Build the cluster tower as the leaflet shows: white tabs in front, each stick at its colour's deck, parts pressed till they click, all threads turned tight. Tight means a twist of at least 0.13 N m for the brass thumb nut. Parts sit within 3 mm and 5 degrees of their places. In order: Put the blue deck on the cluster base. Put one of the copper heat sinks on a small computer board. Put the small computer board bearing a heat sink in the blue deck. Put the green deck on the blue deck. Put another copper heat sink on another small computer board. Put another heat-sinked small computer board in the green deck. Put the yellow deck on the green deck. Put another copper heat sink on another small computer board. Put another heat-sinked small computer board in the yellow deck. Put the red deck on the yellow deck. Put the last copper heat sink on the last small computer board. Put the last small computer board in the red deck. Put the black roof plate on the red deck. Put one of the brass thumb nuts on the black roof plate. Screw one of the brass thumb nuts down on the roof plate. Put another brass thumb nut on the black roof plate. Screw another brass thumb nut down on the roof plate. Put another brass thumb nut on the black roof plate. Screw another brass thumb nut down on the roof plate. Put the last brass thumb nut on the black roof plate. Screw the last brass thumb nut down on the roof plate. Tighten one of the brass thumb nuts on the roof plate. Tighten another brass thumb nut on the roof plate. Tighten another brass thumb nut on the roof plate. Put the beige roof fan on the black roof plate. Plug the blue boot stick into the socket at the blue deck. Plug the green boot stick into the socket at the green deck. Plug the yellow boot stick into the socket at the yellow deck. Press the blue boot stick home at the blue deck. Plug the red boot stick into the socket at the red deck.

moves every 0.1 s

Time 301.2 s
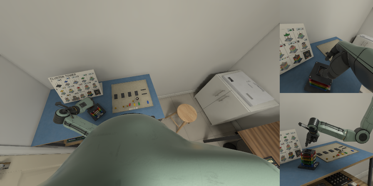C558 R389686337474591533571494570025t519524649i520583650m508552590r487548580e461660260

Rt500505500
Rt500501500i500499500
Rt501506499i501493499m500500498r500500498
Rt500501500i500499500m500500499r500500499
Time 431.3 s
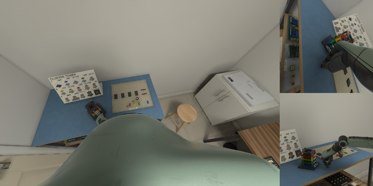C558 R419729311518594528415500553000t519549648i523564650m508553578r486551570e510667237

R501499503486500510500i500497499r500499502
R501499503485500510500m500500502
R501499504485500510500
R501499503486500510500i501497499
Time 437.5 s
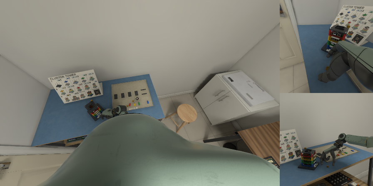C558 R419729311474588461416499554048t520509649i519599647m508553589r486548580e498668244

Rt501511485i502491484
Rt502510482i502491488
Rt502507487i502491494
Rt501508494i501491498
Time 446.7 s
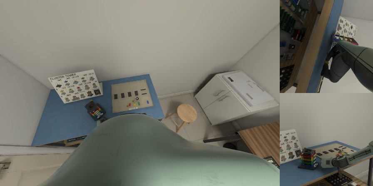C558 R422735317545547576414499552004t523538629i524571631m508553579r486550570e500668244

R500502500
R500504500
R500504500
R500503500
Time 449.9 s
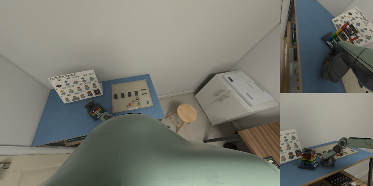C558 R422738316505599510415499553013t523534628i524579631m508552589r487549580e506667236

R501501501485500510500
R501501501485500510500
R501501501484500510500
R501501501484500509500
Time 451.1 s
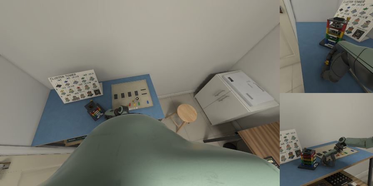C558 R421738314473588461416498554013t523534628i524579631m508552589r487549580e496668248

hold
hold
hold
R499500502500497500500
R498501503500495500500
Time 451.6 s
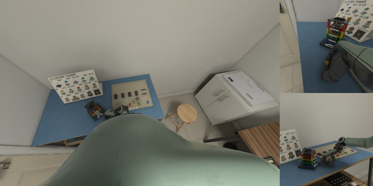C558 R421738315475588460414498551013t523534628i524579631m508552589r487549580e496668249

R499503503
R500504502
R500502500
Rt499500501
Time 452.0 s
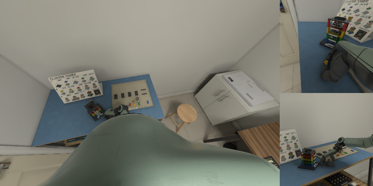C558 R421739315475588460413498550013t523534628i524579630m508552589r487549580e495668251

Rt498500501
Rt499501501i500498500
Rt499505500i500495500
hold
Rt499504500i500495500
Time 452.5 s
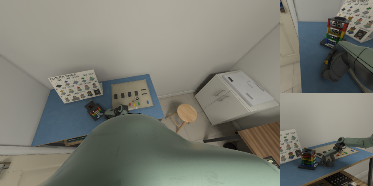C558 R421739315475588460413499550008t523537628i524575631m508552589r487549580e495668251

Ri500495500
Ri500495500
Rt499498500i500499499
Rt500501499i501498498m500500499r500500499
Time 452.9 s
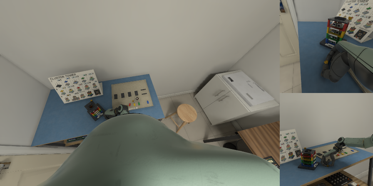C558 R421739315475588460413499550005t523537628i524571631m508552589r487549580e495668251

Rt500504498i501496497m500500496r500500496
Rt500505498i501495498
Rt500506498i501494498m500500496r500500496
Rm500500496r500500497
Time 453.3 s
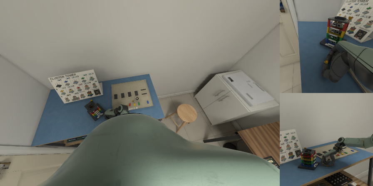C558 R421739315475588460413499550004t523538627i525570630m508553586r487549576e495668251

Rt500506499m500500496r500500497
Rm500500496r500501497
Ri501494498m500500496r500501497
hold
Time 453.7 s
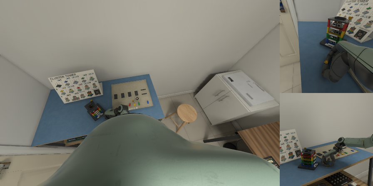C558 R421739315475588460413499550004t523538628i525570630m508553580r487550571e495668251

R499497500t500506498m500500497r500501497
R499494500501500499500
R500495500507500496500t500505499i500496498m500501498r500501498
R500497499513500493500t501503499i500498499r500501499
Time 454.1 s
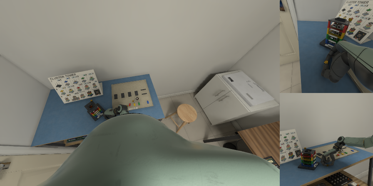C558 R421738315477589462413499550004t522538628i525570631m508553577r486551569e496668248

R500497499515500492500m500501501r500500501
R500498499516500491500m500500502
R499499499517500491500m500500503r500499502
R499499499517500491500
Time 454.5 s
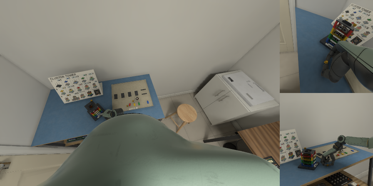C558 R422737316491599487413498550005t523538628i524570631m508554578r487551569e500668241

R500499499516500491500i500497498
R500499499516500491500
R499499499517500491500
R499500499517500491500
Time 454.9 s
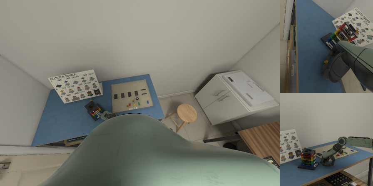C558 R422737317505599512413499549005t523538628i524570630m508554579r486550570e505667236

R499499499516500491500
R500500499516499491500
R500500499517499491500
R500500498517500490500t501504499i501496499m500500499
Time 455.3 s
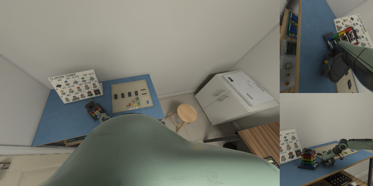C558 R423737317518591536413498548005t523538628i524570630m508554579r486550570e509667236

R499500499516500491500t500503499
R499500499516500491500t500504499r500501499
R499500499517500490500t500505498i500495498m500500499
R499500499517500490500m500500498r500501498
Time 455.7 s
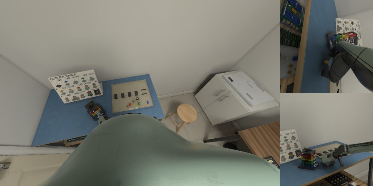C558 R423736318530576557412499548005t523538628i524570631m508554578r486551569e509667239

R500500499516500491500t501506498i501494497
R500500499516500491500t501507498
R499500500516500491500m500500499
R499501500514500491500
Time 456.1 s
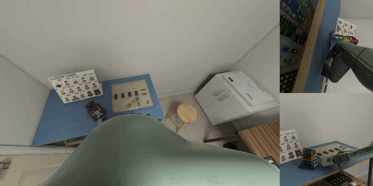C558 R423735318539555574412499548004t523539629i524570631m508554576r486551568e505667243

R499500500509500495500t501506497
R500500500503500498500
Rt501505498r500500499
R501500500t501503499i501497498
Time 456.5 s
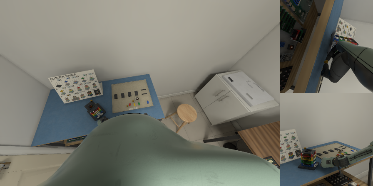C558 R423735318542547578412499548004t523539628i524570631m508554576r486551568e503668244

Rt500502499m500500501r500500501
Rm500500502r500499502
Ri500497499m500500503r500499503
hold
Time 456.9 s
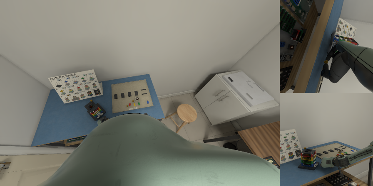C558 R423735318542547578412499548005t523538628i524570631m508554578r486550569e503668244

hold
R500502500
R500503500
R500504500
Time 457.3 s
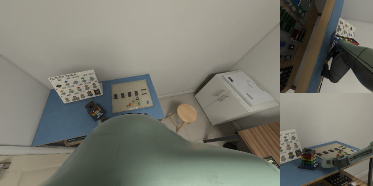C558 R423735318542547578412499548005t523538628i524570631m508554579r486550570e502668244

R500504500
hold
Ri500498499
Rt500501500i500499500
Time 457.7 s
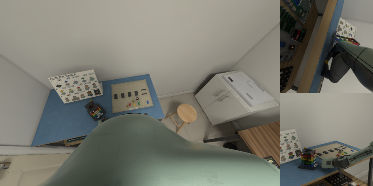C558 R423736318542547578412499548005t523538628i524571631m508554579r486550570e502668244

Rt500499500i500501500
hold
Rt500499500i500501500
Rt500499500i500501500
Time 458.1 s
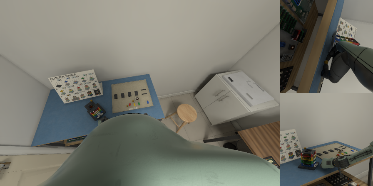C558 R423736318542547578412499548007t523537628i524572631m508554579r486550570e502668244

Rt500496500i499503499
Rt500493501i499508499m500499503r500499503
Rt500495500m500499506r500498506
Rt500499500m500500507r500499506
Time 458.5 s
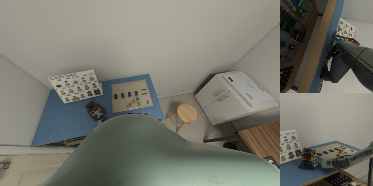C558 R423736318542547578412499548016t523531629i523579630m508553582r487549574e502668244

R500499500t500502500m500500506r500499505
R500493500m500500504r500500503
R500487500498500501500m500500503r500500502
R500487500493500504500
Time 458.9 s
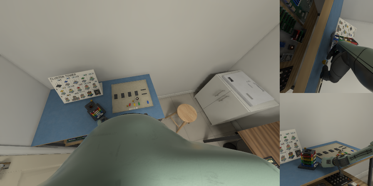C558 R423734318542548577412499548015t523532629i523580630m508553589r487548579e503668243

R501490501487500507500r500500501
R501492501485500509500
R500492501485500509500
R500493501485500509500
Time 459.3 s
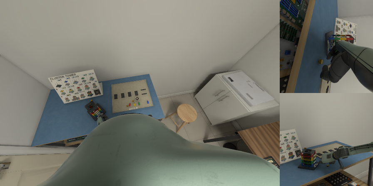C558 R423731318535568565412499548015t523533629i523580630m508553589r487548580e509667240

R501493501484500509500
R501493501484500509500
R500492501485500509500
R501493502485501509500
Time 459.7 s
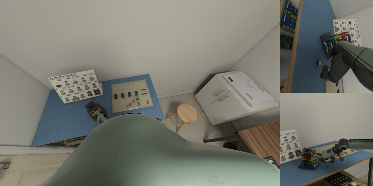C558 R422728318524585546412499548015t523533629i523580630m508553589r487548580e511667237

R501493502484500509500
R500493501485500509500
R500494501487500508500
R500497501492500505500
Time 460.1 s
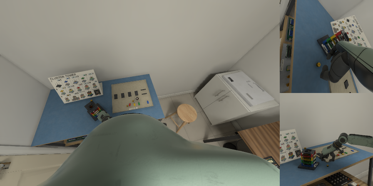C558 R422726317512596526413498548015t523533629i523580630m508553589r487548580e508667235

R500499500
hold
hold
hold
Rt500497505i499504507
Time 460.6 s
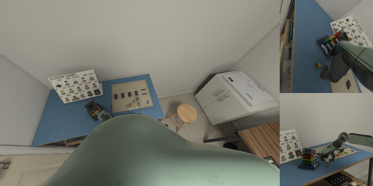C558 R422726317511597524413498549015t523533629i523580631m508553589r487548580e508667235

Rt500485515i497518517
Rt501470519i497534518
Rt498463513i498533510
Rt497471503i500524500
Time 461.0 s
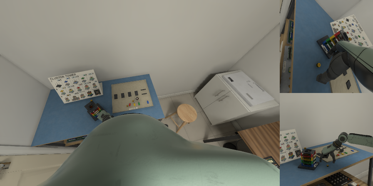C558 R422726317511597524413498549070t522497650i519618650m508553589r487548580e508667235

hold
Rt498494499
hold
R500500500500499500500t500506501i500499500
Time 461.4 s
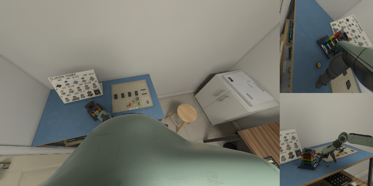C558 R422726317511597524413498548083t519487648i520625648m508553589r487548580e508667235

R500500500499494500500t500511501i500495501
R501500500499488500500t500512501i500492501
R501500501498484500500i500491501
R501500501498483499500t500506500i500490500
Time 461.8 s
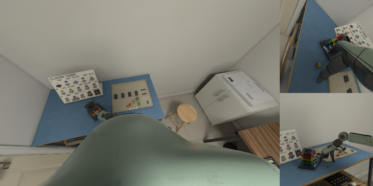C558 R422726317507597523405499531064t519501651i520615650m508553589r487548580e506667235

R500500501498483499500i500490500
R500500501497483500500t500502498i500490500
R500500502496483500500t500505499i500490500
R500500502495484500500t500509500i500490500
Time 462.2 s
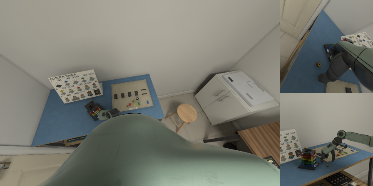C558 R422726318501598520400500505052t520506648i520601650m508553589r487548580e502667238

R500500503495484499500t500510500i500490500
R499500503494484499500t500511500i500489500
R499500503493484499500t500511500i500489500
R499501504492485498500t500511500i500489500
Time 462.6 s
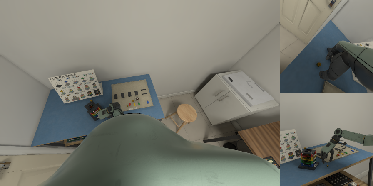C558 R421726318498599511402500480032t520520648i520587650m508553589r487548580e496668247

R498501505490487498500t500510500i501489500
R498500505490489498500t500509500i500496500
R499499503493493498500t500509500i500496500
Rt500500499i500497500
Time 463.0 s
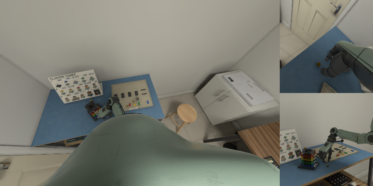C558 R421726319500600500406500467017t520531649i520580650m508553589r487548580e490666259

R500500500t500503499i501492499m500500497r500500498
Rt500501500i500499500m500499500r500500501
R500500500m500500501r500500501
Rt500502501r500500501
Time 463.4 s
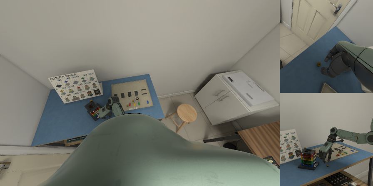C558 R421726319500600499405500467014t520532648i521577650m508552589r487548580e489666260

Rt500501500i500498500
Rt500505499i501493499m500500498r500500497
Rt500501500i500499500m499500500r500500499
Ri500503500r500500501
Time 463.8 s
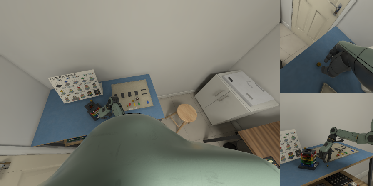C558 R421726319500600499405500467010t520534648i521574650m508553589r487548578e489666259

R500501499m500500501
R502505495r500500501
R503510490501500500500
R503512491
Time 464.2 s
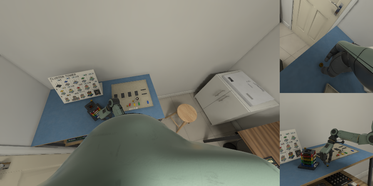C558 R422729316500600500405500467013t520533649i521578650m508553589r487548580e491667257

R502511494
R501511497
R500510499
hold
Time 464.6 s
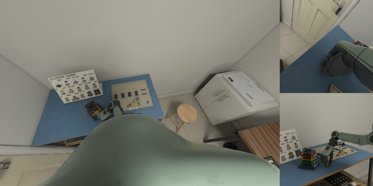C558 R422733316500600500405500467013t520533649i521578650m508553589r487548580e491667256

R500501500
R500500500t500502500
Rt500505500i500497500
Rt500505500
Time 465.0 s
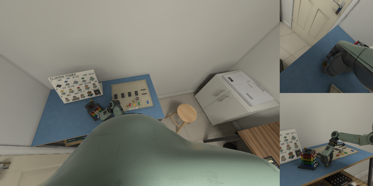C558 R422733316500600500405500467009t520537649i521576650m508553589r487548580e491667256

Rt500505500i500497500
Rt500504500i500497500
Rt500504500i500497500
Rt499500500i500501500
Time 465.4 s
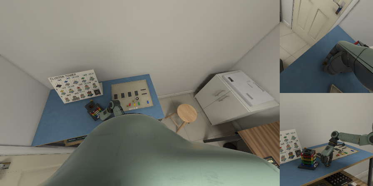C558 R422733316500600500405500467005t520540649i521574650m508553589r487548580e491667256

Rt500505499i500496499m500500499r500500499
Rt501509497i501491497m500500496r500500496
Rt502512496i502488496
Rt501511496m500500496r500500496
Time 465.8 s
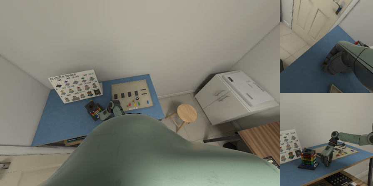C558 R422733316500600500405500467003t520541648i521573649m508553586r487549576e491667256

Rt501512497i502489497m500500496r500500497
Rm500500496r500500497
Rm500500496r500501497
Rm500500496r500501497
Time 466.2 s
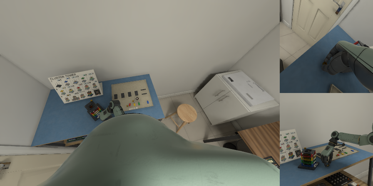C558 R422733316500600500405500467002t520542649i522573650m508553581r487549572e491667256

R500498500
R500487500m500500497r500501497
R499475500
R496465501500497500500m500501497r500501497
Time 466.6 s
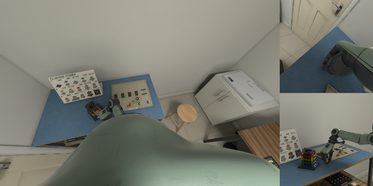C558 R422726316500600501406500467002t520542649i522573650m508553577r486550569e491667256

R492457501500494500500
R489453503500492500500
R486452504499491500500
R483451504499490499500
